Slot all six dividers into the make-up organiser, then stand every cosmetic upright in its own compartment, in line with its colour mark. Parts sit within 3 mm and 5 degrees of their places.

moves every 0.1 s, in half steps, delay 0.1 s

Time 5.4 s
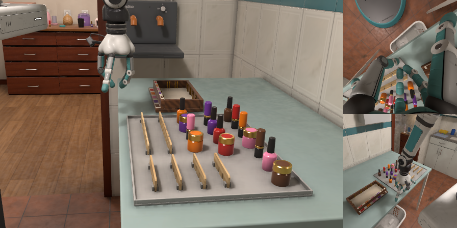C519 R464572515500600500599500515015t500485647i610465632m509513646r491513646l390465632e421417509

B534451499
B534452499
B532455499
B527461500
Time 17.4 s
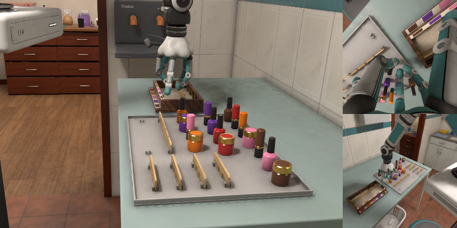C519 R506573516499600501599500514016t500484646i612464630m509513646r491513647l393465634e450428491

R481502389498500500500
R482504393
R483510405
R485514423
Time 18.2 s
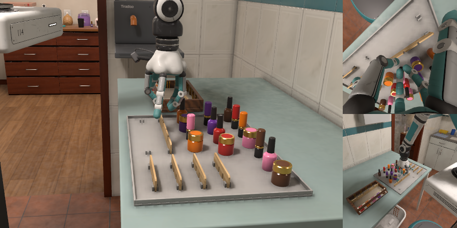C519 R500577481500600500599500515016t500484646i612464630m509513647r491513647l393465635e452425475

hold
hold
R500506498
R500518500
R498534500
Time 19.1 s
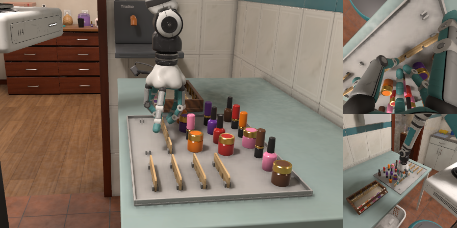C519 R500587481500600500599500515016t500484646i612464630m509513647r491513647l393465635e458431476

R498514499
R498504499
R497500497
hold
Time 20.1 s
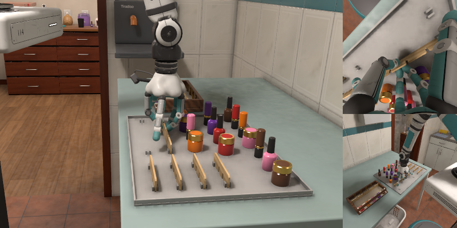C519 R500591481500600500599500515008t500488647i612464630m507509647r492510647l392465633e461434476

Rt500505500m495494502r505495501
Rt500501499m497497498r505494501
Rt500504497i500499500m495495494r504496496l497499497
Rt500508495i497501503m494493492r506493492l500500499
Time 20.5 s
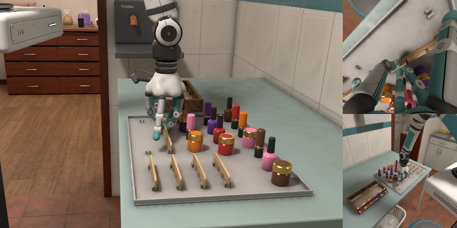C519 R500591481500600500599500515004t500491648i612464630m506507651r493508651l392465633e461434476

Rt500510494i494502505m493492492r507493491l503501502
Rt500509495i493503506l504501503
Rt500508495i494502505l503501503
Ri494502505m494492495r506493494l502500501
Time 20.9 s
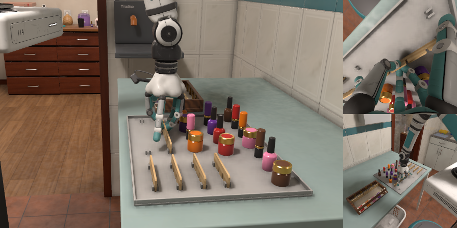C519 R500591481500600500599500515002t500492646i607466635m506507647r494507648l398467638e461434476

R500488498i494502504
R498474500t500507496i496501503l502500501
R498450507i498501502m494492494l504502503
R498432517i497501502l505502503
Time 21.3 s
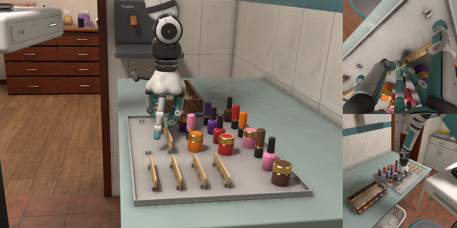C519 R500589481500600500599500515002t500492646i600468640m506507648r493507647l400467640e459433476

R502430543i499500501
R502438567498500500500
R505452587i499500500l502501501
R505466596i499500500l503501501
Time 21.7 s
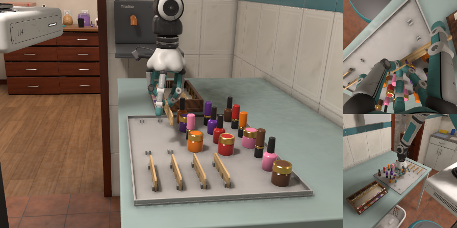C519 R500575490500600499599500514002t500492646i599468641m506507647r493507647l405469643e450424480

R506478599
R504488600500500500500i497501502l503501501
R504494600i495502503m493492494l503501501
R504496602500500500500
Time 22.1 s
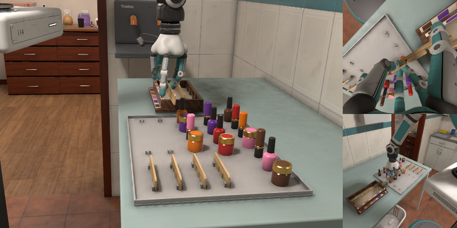C519 R502570512500600498599500514002t500492646i597468641m506507647r493507647l409471644e447424490

R504496602
R504498600
R504500600500500500500
R504504600
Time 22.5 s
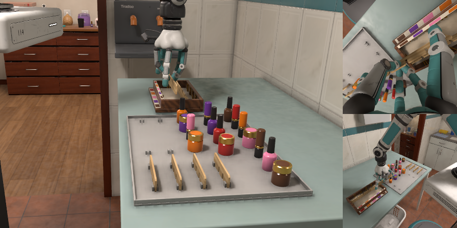C519 R503570535500600497599500514002t500492646i593470644m506507647r493507647l411471645e447429501

R506508599
R505512596
R503520582
R501526562
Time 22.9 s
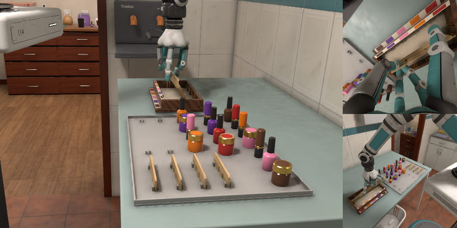C519 R505572557500600497599501514002t500492646i593470644m506507647r493507647l411471645e448438512

R500526535
R499520513
Ri499500500r507494495
R498500499
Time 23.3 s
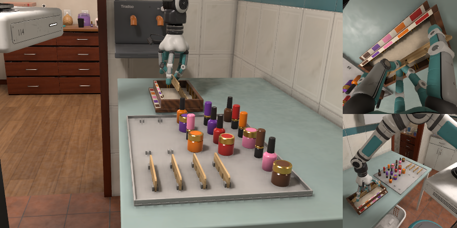C519 R505578566500600497599501514002t500492646i593470644m506507647r493507647l411471645e450445518

Ri498500500r506493495
Ri497501501
hold
R500504498
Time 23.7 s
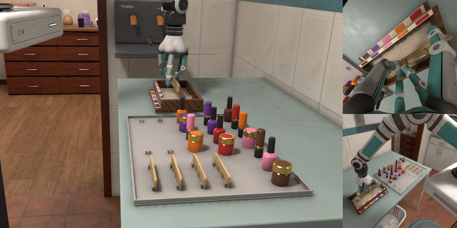C519 R505578566500600497599501514002t500492646i590471644m506507647r493507647l411471645e450445518

R501510498501500498500
R501510498
R498508499502500500500
R498508499
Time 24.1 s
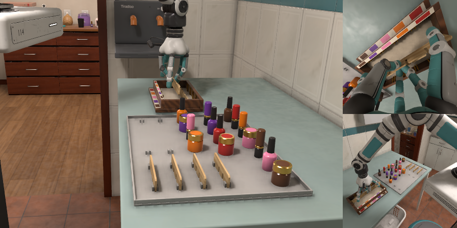C519 R506580566501600498599500514002t500492646i589471645m506507647r493507647l411471645e450446518

R497508497
R498506499m494491494r507493494
hold
R498500500
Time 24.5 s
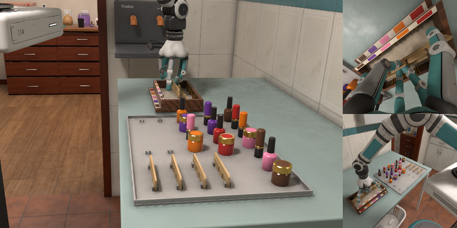C519 R506582566500600498599500514002t500492646i589471645m506507647r494507647l411471645e451448519

R497500503
R496500501502500500500
R498502499504500501500
R500504498504500501500
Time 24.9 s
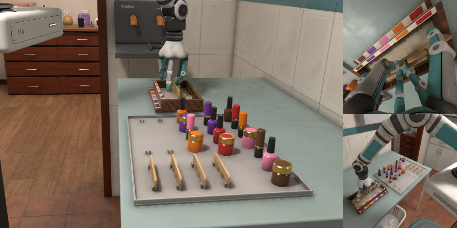C519 R506583567501600499599500514002t500492646i589471645m506507647r494507647l411471645e451448519

R500504498
R498502499502500500500
hold
R498498499
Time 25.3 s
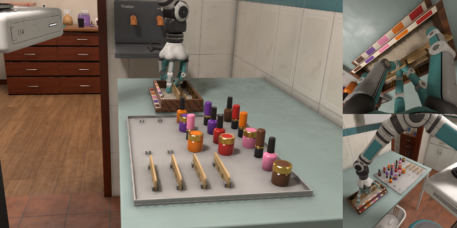C519 R506584567500600501599500514002t500492646i589471645m506507647r494507647l411471645e452448519

hold
hold
R498504499
R498510499
R498512499m495492495
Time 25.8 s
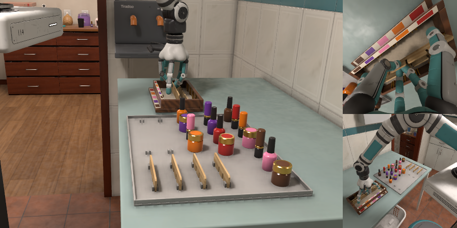C519 R506585567500600501599500514002t500492646i589471645m506507647r494507647l411471645e452449519

R498512500
R498512500
R498512499
R498510499
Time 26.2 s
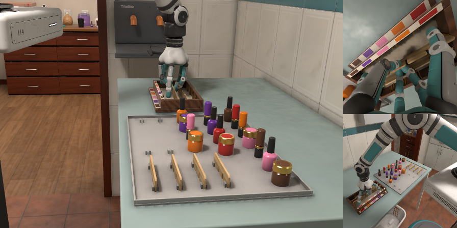C519 R506588567500600501599500514002t500492646i589471645m506507647r494507647l411471645e453451519

R498506499
hold
hold
Rt500505497m496494496r505495496
R497498497t500502499m499498499r502498499
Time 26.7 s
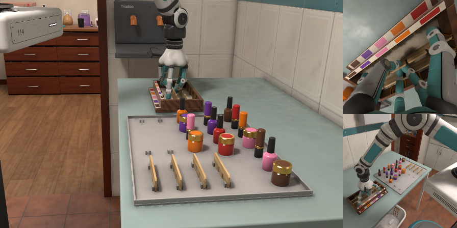C519 R506589567500600501599500514002t500492646i589471645m506507647r494507647l411471645e453452520

R497496497t500499500m500501500r500501500
R499494496m500501500
R500484498m500501500r500501500
R497472495t500499499m500501499r500501499
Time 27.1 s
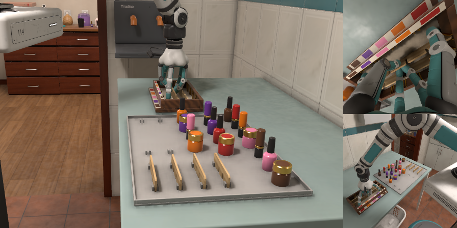C519 R506589567500600501599500514005t500490647i589471645m507508648r493509647l411471645e453451520

R495456481t500497499i502499499m502502499r499502499l498499499
R496444460t500494500i509497495m503504499r498503499l491497495
R495452429t500496501i516495491m502504500l487496493
R493468403502500501500i516495490l487496492
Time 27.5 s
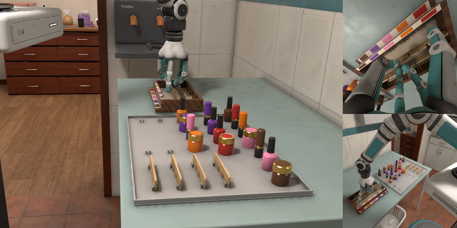C519 R505580562500600501599500514010t500487646i592470644m508510647r492510646l408470644e451444516

R492480391i513496490m500501500l486495490
R491488389i509497493l489496492
R491492389502500500500i506498495
R491494389l496499497
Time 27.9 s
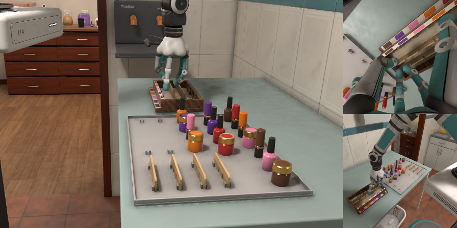C519 R504576540500600503599500514015t500485647i609465632m509513647r491512646l391465633e450434504

R491496389502500501500i501500499
R491500389l499500499
R494500390502500500500i501500499
R494498390502500500500
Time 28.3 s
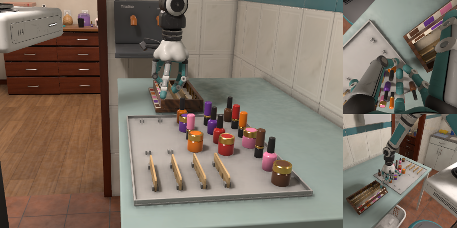C519 R503575516499600505599500514015t500485647i612464630m509512647r490512646l388464630e451428491

R491496389l498499498
R491498389502500500500
R491498389
R491500389502500501500l499500499
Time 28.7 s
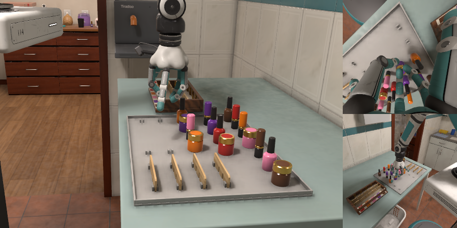C519 R502575492500600507599499515015t500485647i613464629m509512647r490512646l388464630e451425478

R491498389
R491498389
R491498389502500500500
R492498391
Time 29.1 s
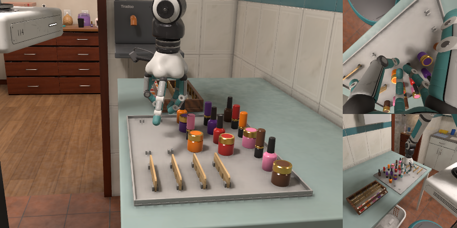C519 R500575468499600509599500515015t500485647i613464629m509512647r490512646l388464630e451424465

R493498388502500501500l498499498
R493500388
R491502389
R492502391500500500500l500500499
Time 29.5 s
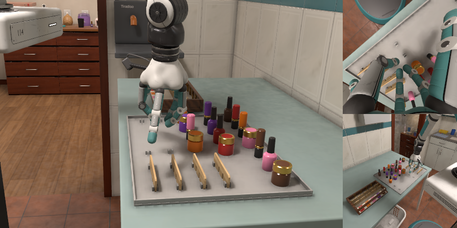C519 R499575444498599512599500515015t500485647i613464629m509512647r490512646l388464630e450425451

R492506393502500500500
R491512395
R492518409
R494524432500500500500l498499498
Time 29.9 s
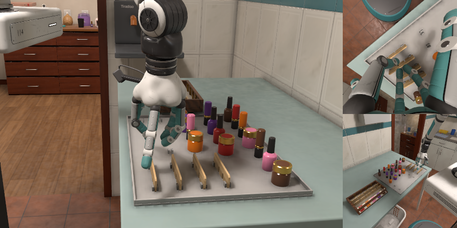C519 R497577420498599513599500515015t500485647i613464629m509512647r490512646l391465632e449429438

R496524460l498499498
R498520482
R499512496l496499496
hold
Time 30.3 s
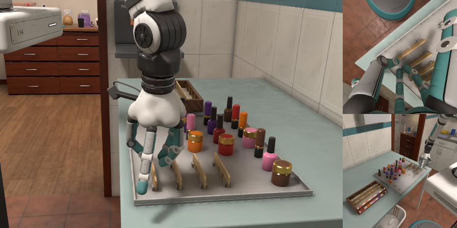C519 R497582410498599514599500515015t500485647i613464629m509512647r490512646l392465633e451434431

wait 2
R498498500
hold
R499498502
hold
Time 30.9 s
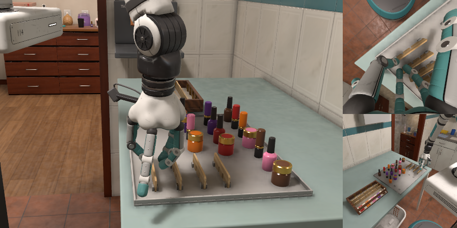C519 R497583410498599513599500515015t500485647i613464629m509512647r490512646l391465633e451435431

hold
hold
R496508501
R496518501
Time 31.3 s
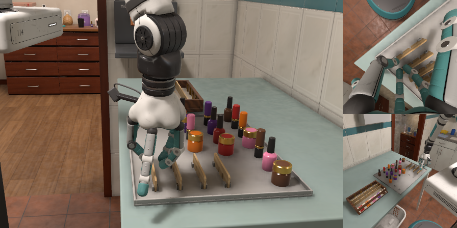C519 R497583410498599513599500515015t500485647i613464629m509512647r490512646l391465633e451435431

R496530501500500502500
R498534500
R498528500
R498516500
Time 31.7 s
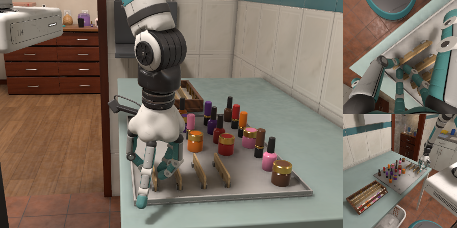C519 R496590410497599514599501515015t500485647i613464629m509512647r490512646l391465633e454439429

R496506501
R498500500
hold
hold
Rt500502500m499498500r501500500
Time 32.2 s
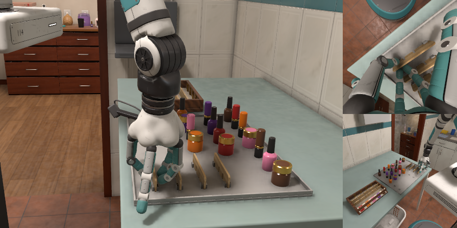C519 R496591410497599514599500515015t500485647i613464629m509512647r490512646l391465633e455441429

Rt500505500m497496500r503497500
Rt500505500m497496500
Rt500505500m496495500r503496500
Rt500505500m496495500r503496500
Rt500505500m495494502r503496500
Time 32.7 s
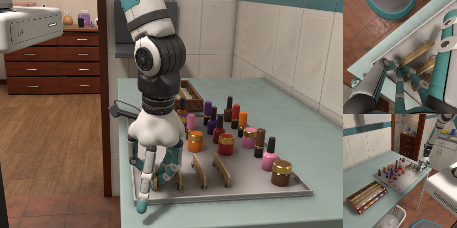C519 R496591410497599514599500515006t500490647i613464629m507509647r493510647l391465633e455441429

Rt500500499m499499498r505495501
Rt500505497i499500501m495494494r503496497
Rt500509494i495502505m493491491r505494494l499500499
Rt500513492i494502505m491490491r507492491l502501502
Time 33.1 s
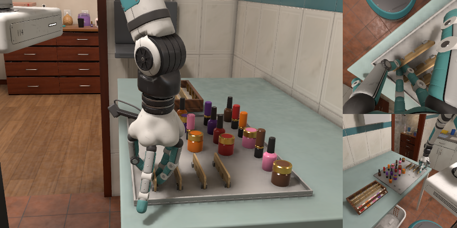C519 R496591410497599514599500515003t500491647i612464629m506507648r493507649l392465633e455441429

Rt500512493i494502505m492490492l505501504
Ri494502505l505501504
R498496500i494502505r507492494l505501503
R498488500i494502505l504501503
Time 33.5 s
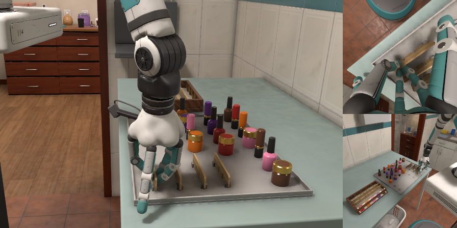C519 R496591410497599514599500515002t500492646i606466635m505507648r493508647l396466637e455441429

R499474502i494502504l503501502
R498448509i497501502l504502503
R499430521500496500500l502501501
R504426549500490500500i497501502l502501501
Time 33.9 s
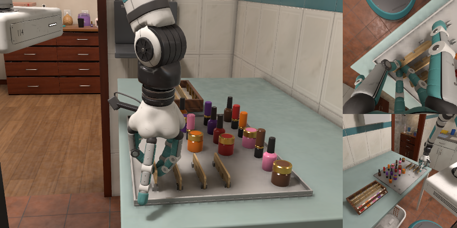C519 R496585411498599513599500515002t500492646i599468641m505507648r493508647l401468640e452436431

R506434577500486500500
R509450597500482500500l503501502
R509466605500478500500
R510480607500476500500
